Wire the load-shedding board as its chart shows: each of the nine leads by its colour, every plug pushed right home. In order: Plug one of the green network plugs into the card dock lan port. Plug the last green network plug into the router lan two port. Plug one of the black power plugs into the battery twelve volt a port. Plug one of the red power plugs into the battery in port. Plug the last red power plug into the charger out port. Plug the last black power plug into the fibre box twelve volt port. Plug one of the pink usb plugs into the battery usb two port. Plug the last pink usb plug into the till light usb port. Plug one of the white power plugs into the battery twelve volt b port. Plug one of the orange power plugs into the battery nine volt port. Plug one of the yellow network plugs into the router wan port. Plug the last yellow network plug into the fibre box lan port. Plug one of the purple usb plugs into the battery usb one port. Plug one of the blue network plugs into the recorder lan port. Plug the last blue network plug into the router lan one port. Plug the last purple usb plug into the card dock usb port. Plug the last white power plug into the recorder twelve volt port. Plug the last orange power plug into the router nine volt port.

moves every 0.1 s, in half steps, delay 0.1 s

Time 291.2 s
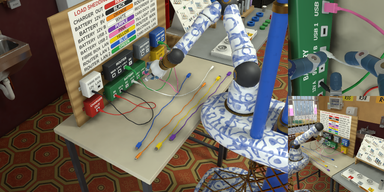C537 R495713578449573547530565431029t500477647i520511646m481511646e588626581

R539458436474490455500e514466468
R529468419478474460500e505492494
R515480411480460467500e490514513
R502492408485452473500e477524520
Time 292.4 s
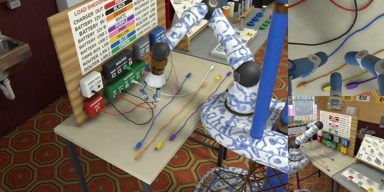C537 R497709517480598502598520495029t500478647i520511646m481511646e567628574

R475520388498440499500e414536462
R474524392498442499500e418540460
R474528399500442500500e421544455
R476530413499448502500
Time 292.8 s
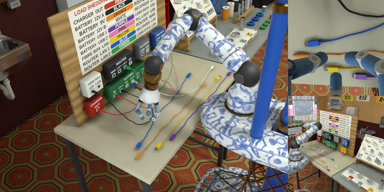C537 R491714493484598494591517538029t500478647i520511646m481511646e548635565

R479528429498458503500
R484524445498468503500
R486520459499474502500
R488518466499476502500
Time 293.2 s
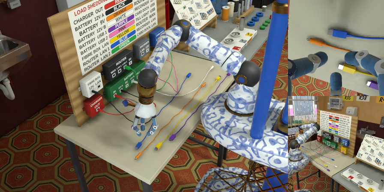C537 R487720478486598489575518564029t500478647i520511646m481511646e535643556

R488520466499478502500
R487520467499478502500
R489520469499478502500
R491516476499484502500
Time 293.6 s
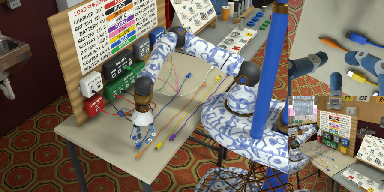C537 R484724470488598486562518576029t500478647i520511646m481511646e530648550

R495510484499490502500e489518491
R499504492499494502500
R500502497
hold
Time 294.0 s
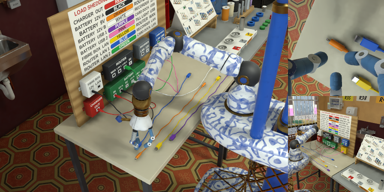C537 R483726467489598485557519580029t500478647i520511646m481511646e527652548

hold
Rt500502500i499499500m501499500
R499502502t500503499i498499499m502499499
R497504500t500514493i483490491m517490491
R497508500t500503500i497499500m503499500
R497510500t500509496i489494495m510494495
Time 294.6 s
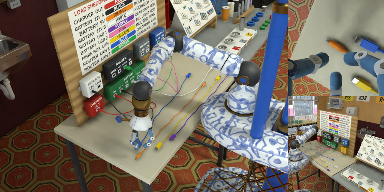C537 R483727467489598485557519580020t500482645i516509645m484509645e527652548

R497510500t500494504i507504505m493504505
R497508500t500503498i495497498m505497498
R497508500t500495503i506503504m494503504
R497510500501500498500
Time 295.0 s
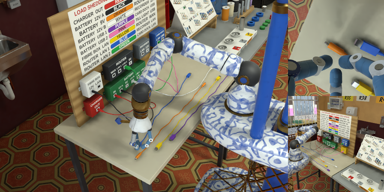C537 R482729467489598485557519580012t500485645i512507645m488507645e527653548

R497510500
R497510500t500498501
R497508500m499501500
R498508499
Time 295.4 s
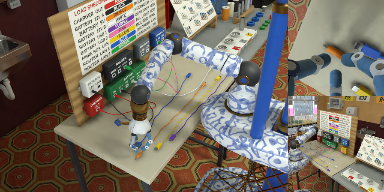C537 R481731467489598485557518580019t500483647i515508647m485508647e526654547

R498510499
R497510500
R497508500
R500508500
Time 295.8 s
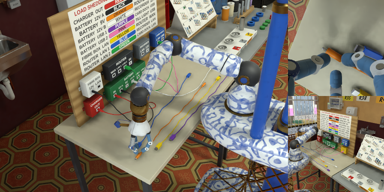C537 R481734467489598485557518580019t500482647i515509647m484509646e525655547

R500510500
R500508500
R500506500
R501506498
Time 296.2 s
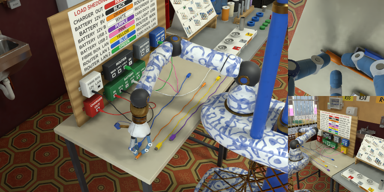C537 R481736467489598485557518580020t500482647i515509647m484509646e525656547

R501504498
R501504498
R503504500
R503504500
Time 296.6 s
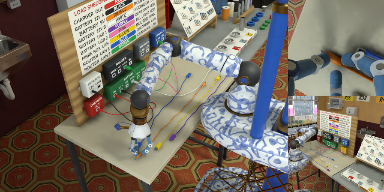C537 R481737467489598485557518580020t500482647i515509647m484509646e525657546

R500504500
R500504500
R501504498
R500500500
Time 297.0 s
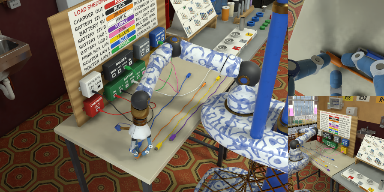C537 R481738467489598485557518580019t500482647i515509647m484509646e525657546

hold
hold
Rt500499500
hold
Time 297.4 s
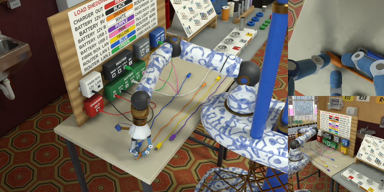C537 R481738467489598485557518580019t500482647i515509647m484509646e525657546

hold
R498498499
R497498498
R498500496
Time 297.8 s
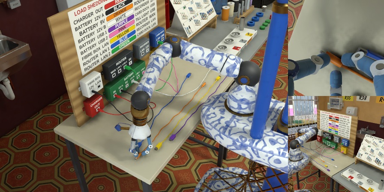C537 R481738467489598485557518580020t500482646i515509647m484509646e525657546

R498504496
R498506499
R498508499
R498508499
